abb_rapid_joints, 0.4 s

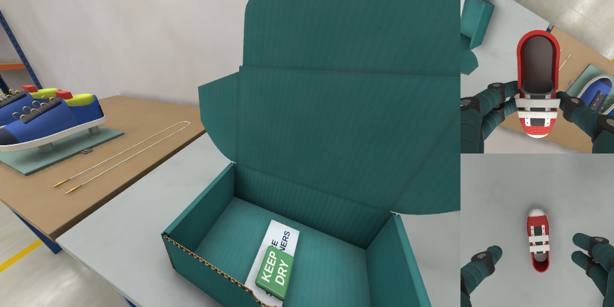R joints 64 83 -61 82 94 -81 -139, 465 -486 919, 0 0 -100, -89 46 0, 82, tips 0 -50 146, 12 49 147, -12 48 147. L joints 101 77 -55 107 104 -105 -34, 430 255 1189, 20 1 -98, 0 100 1, 37, tips 0 28 146, 12 -25 147, -12 -27 147. Torso joints 483. Base. Head 0 32. Camera 198 0 1061, 85 0 -52, 0 -100 0
T_ROB_R: MoveAbsJ [63.9,83.1,-61.5,82.3,93.7,-81.4,-138.7], vmax, fine, tool0;
T_ROB_R: g_MoveTo 81.7;
T_ROB_R: Set_thumb [0.0,-50.2,145.8];
T_ROB_R: Set_index [11.5,48.8,146.7];
T_ROB_R: Set_middle [-11.5,48.4,146.7];
T_ROB_L: MoveAbsJ [100.8,77.1,-55.1,106.8,104.4,-105.0,-33.8], vmax, fine, tool0;
T_ROB_L: g_MoveTo 36.9;
T_ROB_L: Set_thumb [0.0,28.1,145.6];
T_ROB_L: Set_index [11.5,-25.0,146.6];
T_ROB_L: Set_middle [-11.5,-26.7,146.7];
Set_torso [483.3];
Set_base [0.0,0.0,0.0];
Set_head [0.0,31.6];

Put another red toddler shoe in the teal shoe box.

T_ROB_R: MoveAbsJ [61.9,77.4,-62.7,81.3,90.0,-77.8,-136.2], vmax, fine, tool0;
T_ROB_R: g_MoveTo 81.9;
T_ROB_R: Set_thumb [0.0,-49.5,145.8];
T_ROB_R: Set_middle [-11.5,48.8,146.7];
T_ROB_L: MoveAbsJ [100.9,77.1,-55.1,106.9,104.5,-105.1,-33.7], vmax, fine, tool0;
T_ROB_L: g_MoveTo 22.1;
T_ROB_L: Set_thumb [0.0,10.9,140.1];
T_ROB_L: Set_index [11.5,-11.8,142.9];
T_ROB_L: Set_middle [-11.5,-12.8,142.8];
Set_base [-0.1,0.0,0.0];
